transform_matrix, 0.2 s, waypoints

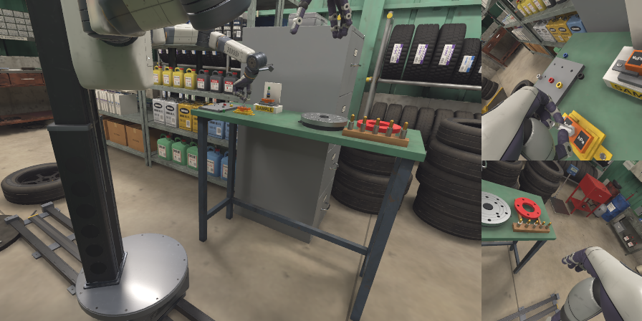R 556 -286 1208, 0 0 -100, 100 0 0, 96, tips 15 -12 123, 21 106 124, 4 106 125, -13 107 122, -28 104 102. L 535 325 940, 0 0 -100, 35 -94 0, 2, tips 17 -33 106, 19 -56 108, 6 -43 74, -10 -41 66, -21 -39 60. Base. Camera 228 -903 1129, 23 90 -38, 97 -22 5
right matrix: 0.001 1.000 0.000 0.556 1.000 -0.001 0.000 -0.286 0.000 0.000 -1.000 1.208; gripper: 0.096; thumb: 0.015 -0.012 0.123; index: 0.021 0.106 0.124; middle: 0.004 0.106 0.125; ring: -0.013 0.107 0.122; little: -0.028 0.104 0.102
left matrix: 0.937 0.349 -0.003 0.535 0.349 -0.937 0.004 0.325 -0.002 -0.005 -1.000 0.940; gripper: 0.002; thumb: 0.017 -0.033 0.106; index: 0.019 -0.056 0.108; middle: 0.006 -0.043 0.074; ring: -0.010 -0.041 0.066; little: -0.021 -0.039 0.060
base: 0.000 0.000 0.000

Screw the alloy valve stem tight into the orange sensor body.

right matrix: 0.000 1.000 0.000 0.556 1.000 0.000 0.000 -0.286 0.000 0.000 -1.000 1.209
left matrix: 0.975 0.224 -0.003 0.535 0.224 -0.975 0.004 0.325 -0.002 -0.005 -1.000 0.940; gripper: 0.000; thumb: 0.018 -0.039 0.103; index: 0.020 -0.052 0.105; middle: 0.006 -0.043 0.071; ring: -0.010 -0.041 0.063; little: -0.021 -0.039 0.057
